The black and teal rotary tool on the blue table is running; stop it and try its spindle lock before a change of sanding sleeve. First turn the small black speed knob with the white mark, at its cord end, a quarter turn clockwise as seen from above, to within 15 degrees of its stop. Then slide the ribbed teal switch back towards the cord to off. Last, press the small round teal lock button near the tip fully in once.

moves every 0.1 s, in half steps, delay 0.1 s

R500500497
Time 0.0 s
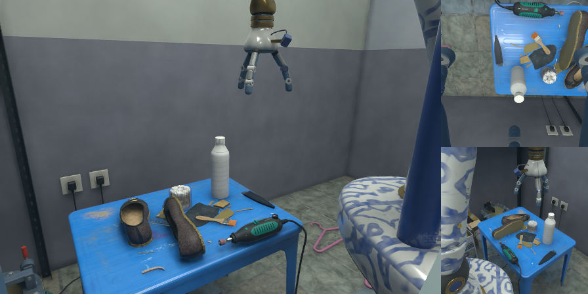C517 R526519448500600500400500495142t500418647i571541647m429541647e591447396

R502500494
R500502503
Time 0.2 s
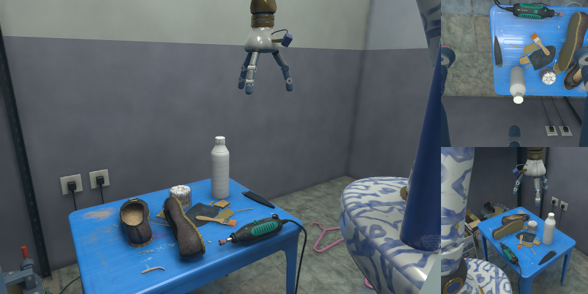C517 R527518447500600500400500495142t500418647i571541647m429541647e591447396

R499502507
R499500504
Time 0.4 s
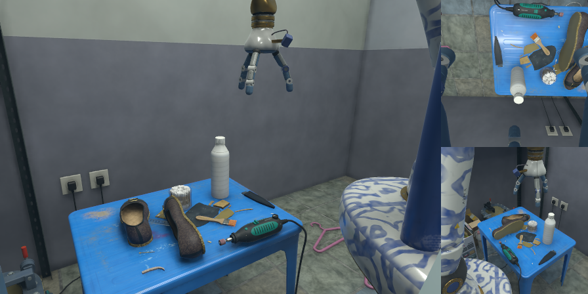C517 R527519447500600500400500495142t500418647i571541647m429541647e591447396

hold
hold
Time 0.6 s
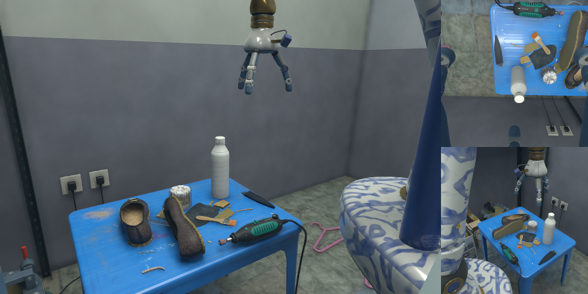C517 R527519448500600500400500495142t500418647i571541647m429541647e590448396

R500500494
hold
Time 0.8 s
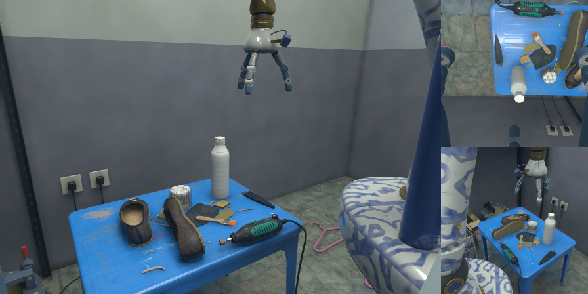C517 R527519449500600500400500495142t500418647i571541647m429541647e590448397

hold
hold
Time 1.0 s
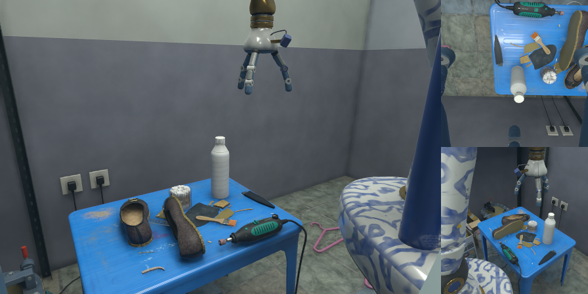C517 R526519448500600500400500495142t500418647i571541647m429541647e590448396

hold
hold
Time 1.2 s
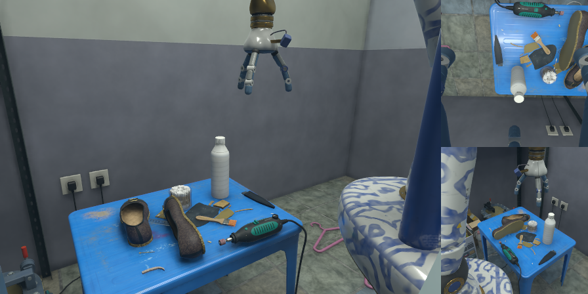C517 R526519448500600500400500495142t500418647i571541647m429541647e590448396

hold
hold
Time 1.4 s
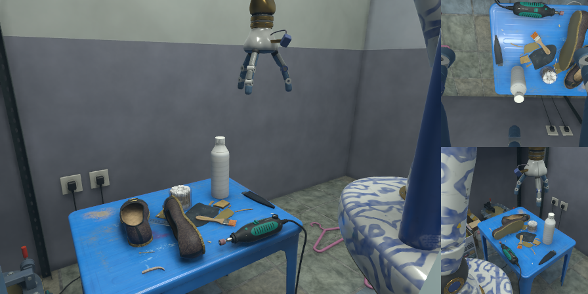C517 R526519448500600500400500495142t500418647i571541647m429541647e590448396

hold
hold
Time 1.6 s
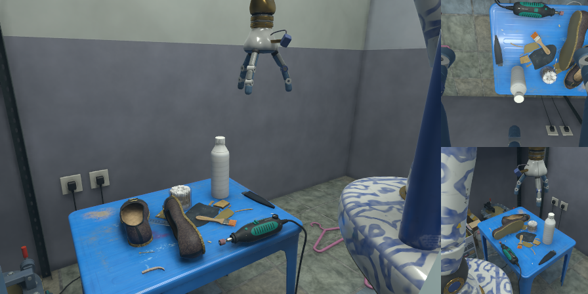C517 R526519448500600500400500495142t500418647i571541647m429541647e590448396

hold
hold
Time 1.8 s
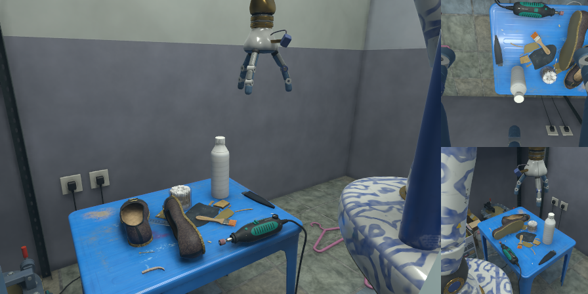C517 R526519448500600500400500495142t500418647i571541647m429541647e590448396

hold
R501500496
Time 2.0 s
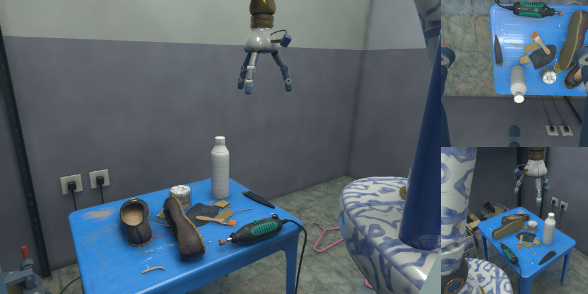C517 R526519448500600500400500495142t500418647i571541647m429541647e590448396

hold
hold
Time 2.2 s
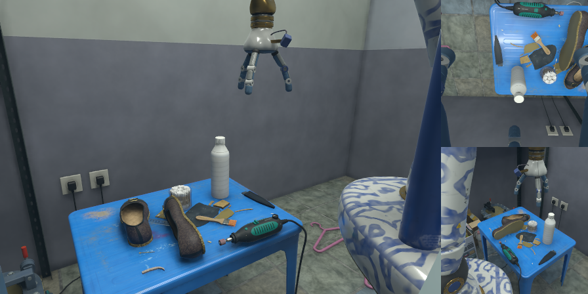C517 R527519448500600500400500495142t500418647i571541647m429541647e590448396

hold
hold
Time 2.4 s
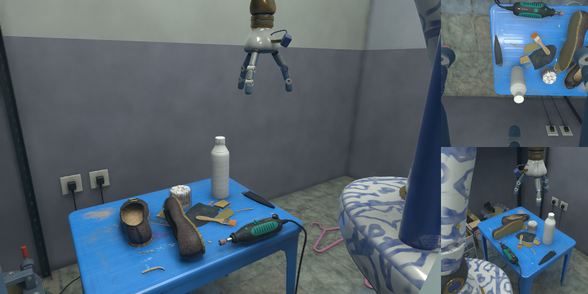C517 R526519448500600500400500495142t500418647i571541647m429541647e590448396

hold
hold
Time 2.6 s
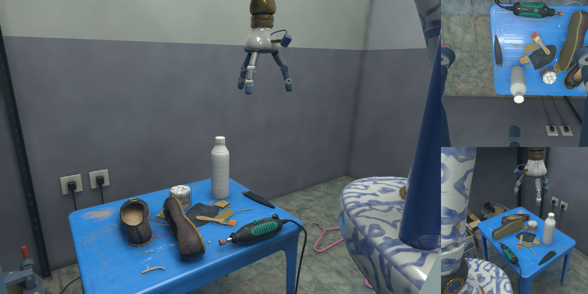C517 R526519448500600500400500495142t500418647i571541647m429541647e590448396

hold
hold
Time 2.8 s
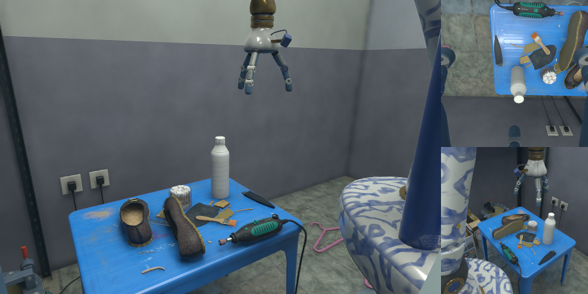C517 R526519448500600500400500495142t500418647i571541647m429541647e590448396

hold
hold
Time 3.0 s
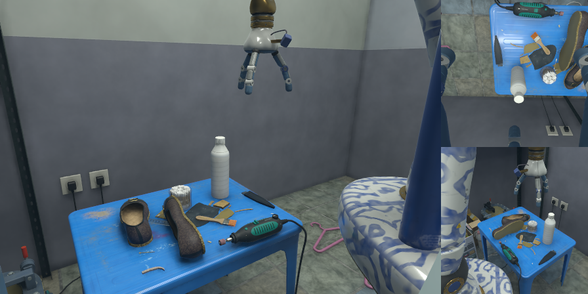C517 R526519448500600500400500495142t500418647i571541647m429541647e590448396

hold
hold
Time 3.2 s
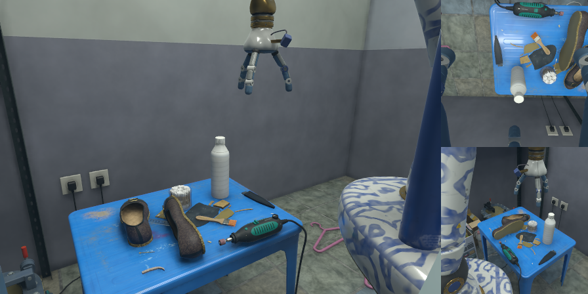C517 R526519448500600500400500495142t500418647i571541647m429541647e590448396

hold
hold
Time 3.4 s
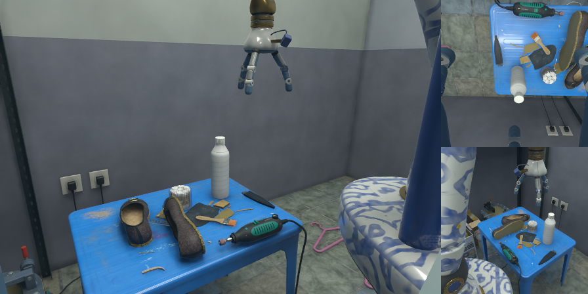C517 R526519448500600500400500495142t500418647i571541647m429541647e590448396

hold
hold
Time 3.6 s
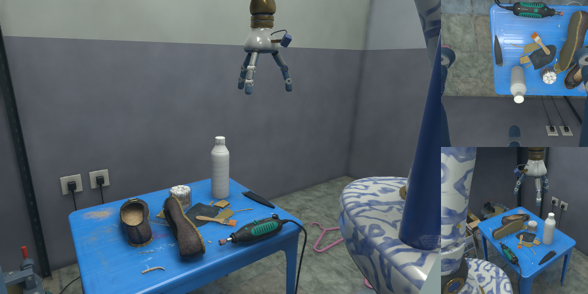C517 R526519448500600500400500495142t500418647i571541647m429541647e590448396

hold
hold
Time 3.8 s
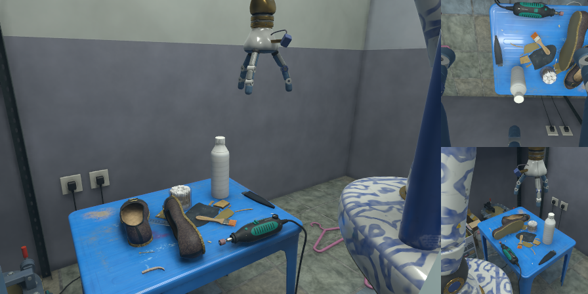C517 R526519448500600500400500495142t500418647i571541647m429541647e590448396

hold
hold
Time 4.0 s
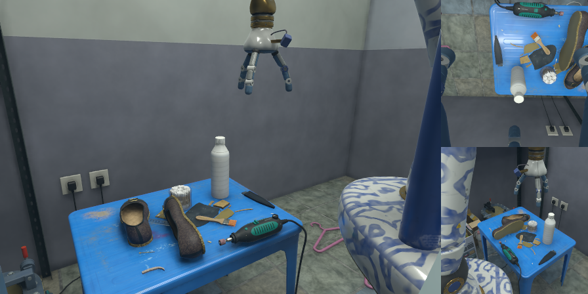C517 R526519448500600500400500495142t500418647i571541647m429541647e590448396

hold
hold
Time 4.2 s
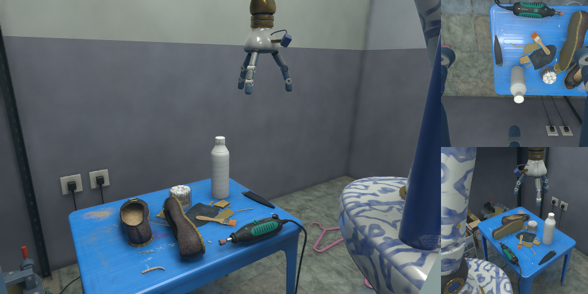C517 R526519448500600500400500495142t500418647i571541647m429541647e590448396

hold
hold
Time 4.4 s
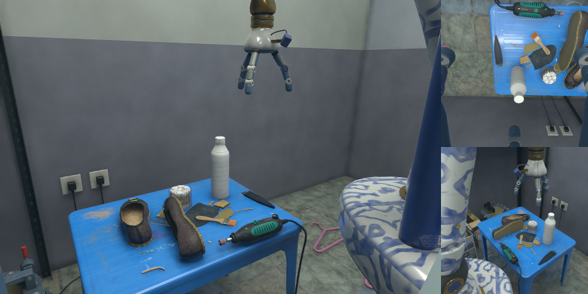C517 R526519448500600500400500495142t500418647i571541647m429541647e590448396

hold
hold
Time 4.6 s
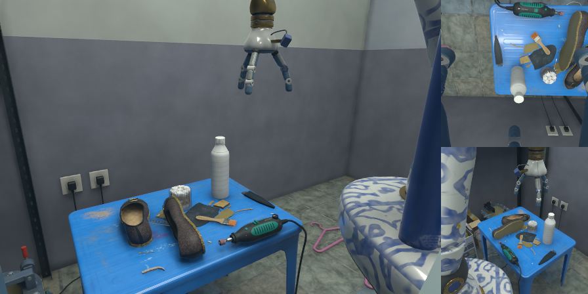C517 R526519448500600500400500495142t500418647i571541647m429541647e590448396

hold
hold
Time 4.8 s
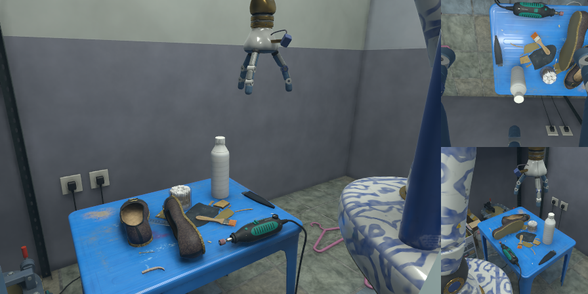C517 R526519448500600500400500495142t500418647i571541647m429541647e590448396

hold
hold
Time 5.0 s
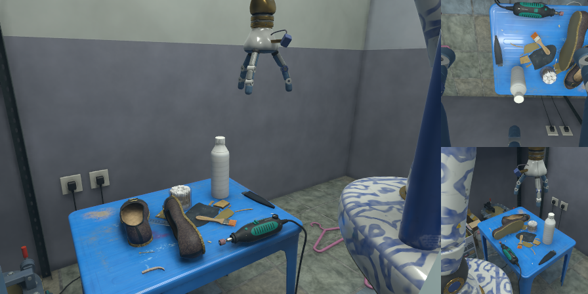C517 R526519448500600500400500495142t500418647i571541647m429541647e590448396

hold
hold
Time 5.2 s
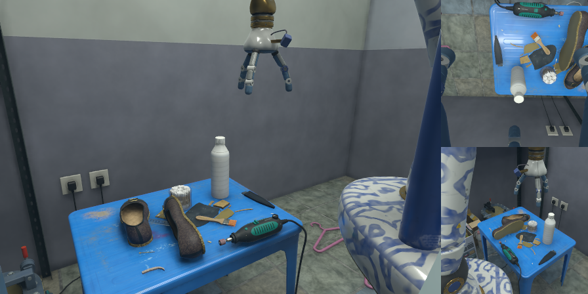C517 R526519448500600500400500495142t500418647i571541647m429541647e590448396

hold
hold
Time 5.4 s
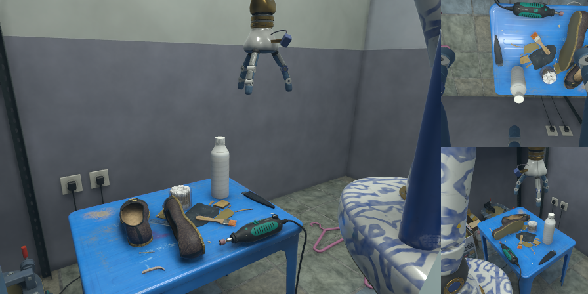C517 R526519448500600500400500495142t500418647i571541647m429541647e590448396

hold
hold
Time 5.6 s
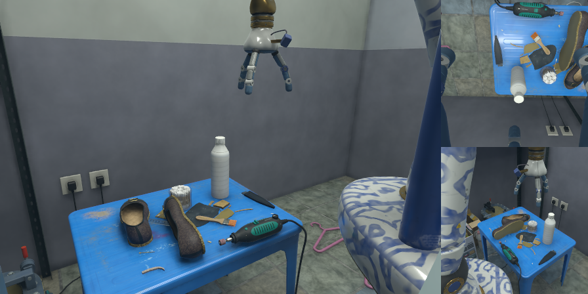C517 R526519448500600500400500495142t500418647i571541647m429541647e590448396

hold
hold
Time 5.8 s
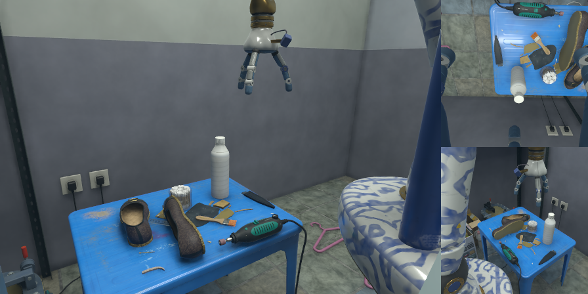C517 R526519448500600500400500495142t500418647i571541647m429541647e590448396

hold
hold
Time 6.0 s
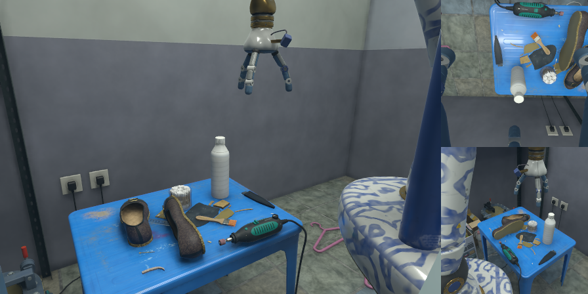C517 R526519448500600500400500495142t500418647i571541647m429541647e590448396

R504512493500502500500t500505500i496498500m504498500
R506526484500506500500t500510500i491495500m509495500
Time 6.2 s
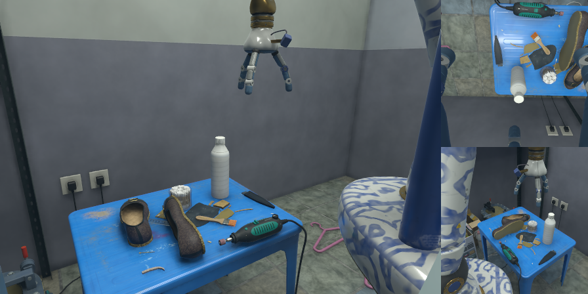C517 R526519448500600500400500495142t500418647i571541647m429541647e590448396

R508536478500510500500t500511500i490494500m510494500
R509544474500512500500t500510500i491495500m509495500
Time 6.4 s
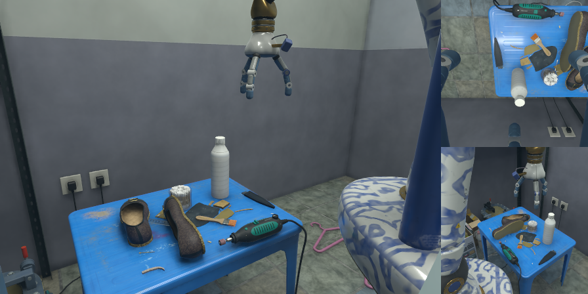C517 R527521447500600500400500497137t500424647i566538647m434538647e591447395

R511552472500512500500t500507500i491495500m509495500
R511556469500512500500t500505500i491495500m509495500
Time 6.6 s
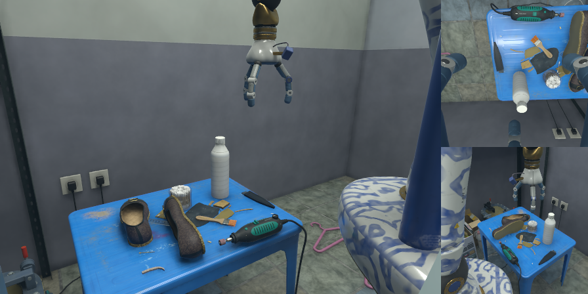C517 R528527443500600500400500503120t500432647i559534647m441534647e592447394

R512558468500514500500t500505500i491495500m509495500
R513560466500514500500t500506500i491495500m509495500
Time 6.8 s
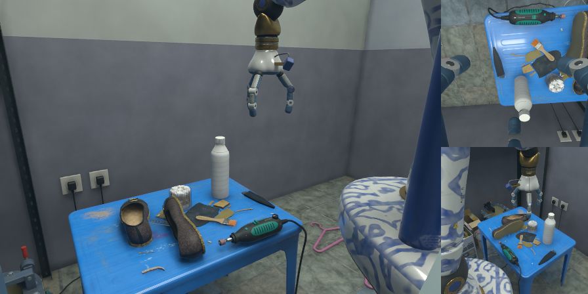C517 R529534440500600500400500507109t500435647i553531647m447531647e592446393

R512562468500514500500t500507500i491494500m509495500
R512564468500514500500t500508500i491494500m510494500
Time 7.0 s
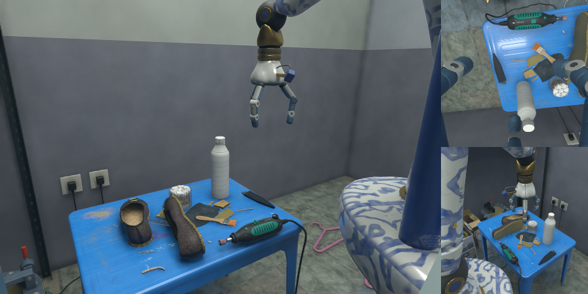C517 R530539438500600500401500512101t500438647i549528647m451528647e592446392

R512566468500516500500t500508499i490494497m510494497
R511566469500516500500t500508500i490494493m510494493
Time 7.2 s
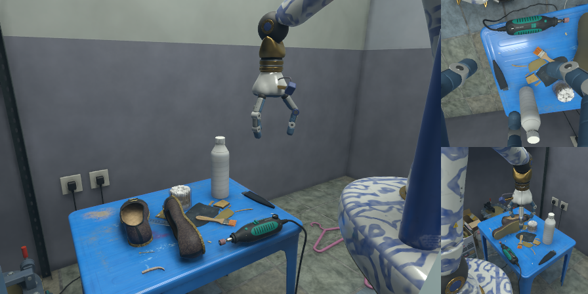C517 R531545435500600500401500517089t500443647i543525647m457525647e592446392

R509564471500514500500t500508500i489494489m510494489
R511564472500514500500t500509498i489494489m510494489
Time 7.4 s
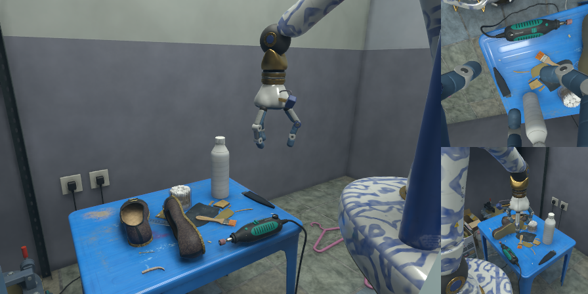C517 R533554431500600500403500524071t500449647i534520642m466520642e591447393

R511562475502514501500t500512492i490495492m510494492
R510562477502514501500t500512489i497499496m503498496
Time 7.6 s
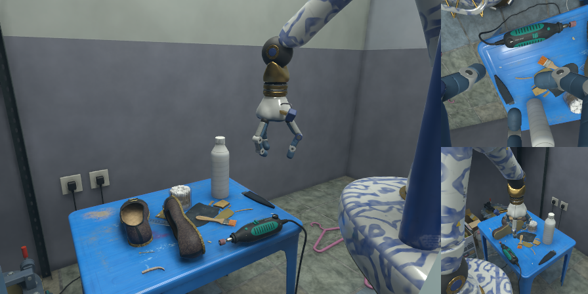C517 R534560429500600500404500528060t500454646i529517636m471517636e589447394

R507560477500514500500t500512489i498499499m502499499
R507558480500514500500t500510493i498499500m502499500
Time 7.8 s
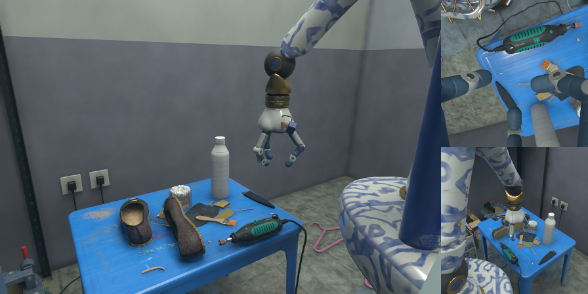C517 R535566426500600500406500533047t500463639i525514633m475514633e587448395

R507556482500512500500t500507498i500499500m501500500
R505552485500512500500t500500502i493495496m508496496
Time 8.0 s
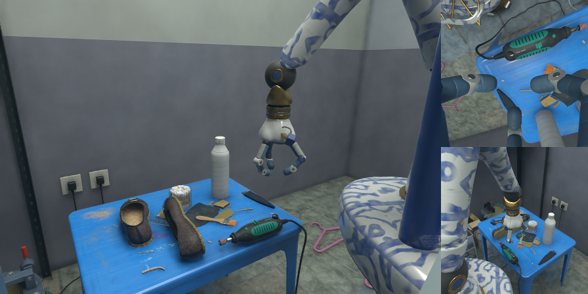C517 R535573424500600500407500538042t500470634i524514633m475514633e584450396

R503548487500510500500t500494503i499499500m501499500
R504546490500510500500t500499499
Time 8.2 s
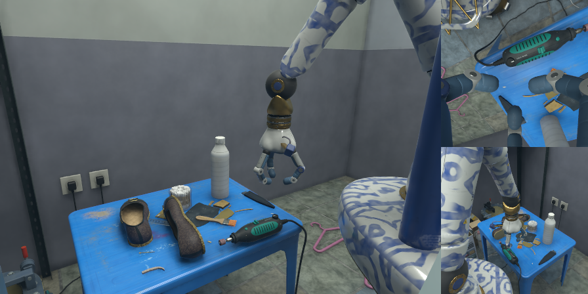C517 R536580423501600500410501543036t500471635i521512631m479512631e581451398

R504544490500508500500t500503497m498501502
R502540491502508501500
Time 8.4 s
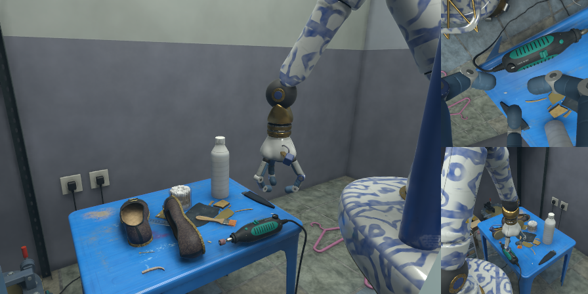C517 R536585422501600500411501546039t500469634i522512632m478513632e577453400

R502534494502508501500t500503499i499500500m501500500
R501530496500506500500t500502500i500501500m499500500
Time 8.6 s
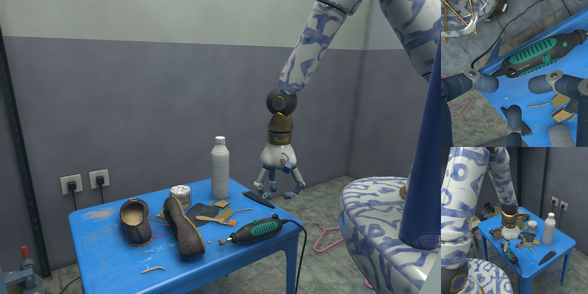C517 R536589421500600500413500549037t500472633i523513633m478513633e574455401

R500526497500504500500m499500500
R500520497500504500500t500501500
